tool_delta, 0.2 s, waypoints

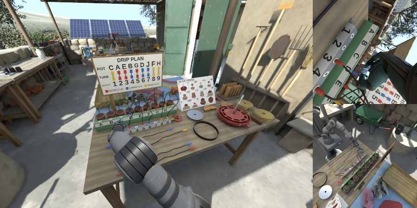R -217 539 559, 44 38 82, -89 5 45, 11, tips 14 23 91, 15 56 92, 6 37 62. Base. Head -20 34. Camera 1513, 0 57 83, 100 0 0

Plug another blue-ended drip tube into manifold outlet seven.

R504433504500529507499i500500500m500500500
